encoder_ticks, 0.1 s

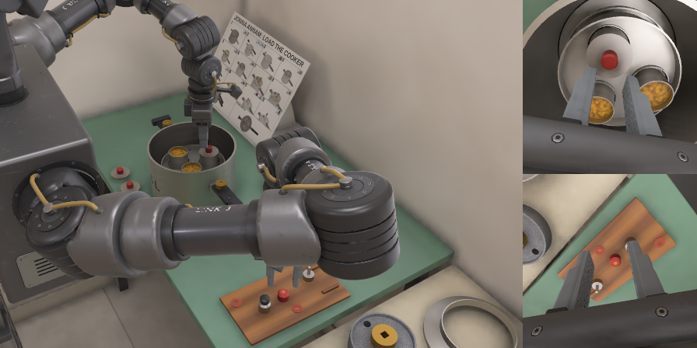R joints 115 46 -117 134 -72 7 116, 401 -300 196, 0 0 -100, -85 53 0, 35. L joints 107 30 -117 110 -68 7 -42, 499 225 158, 0 0 -100, -49 -87 0, 28. Torso joints 747. Base. Camera -13 -851 988, 42 66 -62, 85 -52 3
3361,2575,712,3571,1229,2123,3370,35,3261,2386,716,3295,1276,2132,1573,28,747,0,0,2048

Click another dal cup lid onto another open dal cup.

3360,2574,712,3572,1229,2121,3372,35,3313,2439,718,3436,1266,2130,1624,28,747,0,0,2048
